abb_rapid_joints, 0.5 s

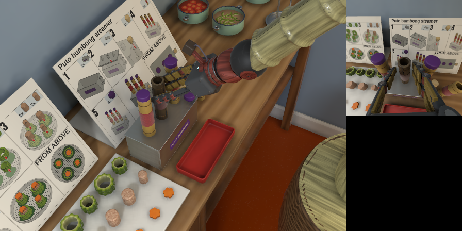R joints -5 -31 63 111 -29 -16 -158, 558 88 208, 75 21 -63, 27 -96 0, 50. Torso joints 245. Camera 52 602 964, 44 -47 -77, -78 -63 -6
MoveAbsJ [-5.3,-30.5,63.4,111.0,-29.4,-16.4,-158.2], vmax, fine, tool0;
g_MoveTo 49.7;
Set_torso [244.6];

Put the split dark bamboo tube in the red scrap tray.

MoveAbsJ [-5.3,-30.4,63.4,110.8,-29.4,-16.4,-158.2], vmax, fine, tool0;
